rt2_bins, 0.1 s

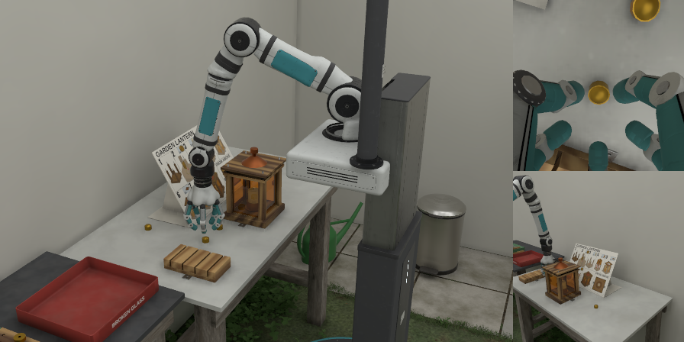R 498 123 66, 0 0 -100, -89 45 0, 50, tips 0 -33 147, 32 -10 147, 19 27 146, -20 27 147, -32 -10 147. Base. Camera -486 1676 1073, 41 -81 -41, -89 -45 -1

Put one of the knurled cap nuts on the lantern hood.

0 128 128 121 128 128 128 180 128 130 128 126 128 128 127 126 128 130 126 128 130 129 128 128 128 128
